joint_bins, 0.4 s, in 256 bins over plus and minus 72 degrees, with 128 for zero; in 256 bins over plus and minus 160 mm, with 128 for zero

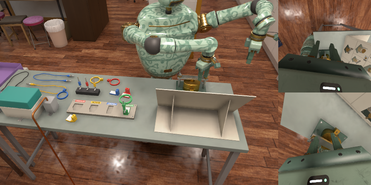R joints 112 -10 -96 82 -108 101 32, 409 128 130, 0 1 -100, 45 -89 -1, 41. L joints -30 120 53 104 152 -114 -49, 455 348 245, 0 0 -100, 83 -56 -1, 33. Torso joints 275. Base. Camera 1248 -367 855, -73 10 -67, 18 98 -4

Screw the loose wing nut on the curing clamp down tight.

128 123 129 131 128 128 133 93 128 128 128 128 128 128 128 77 128 128 128 128
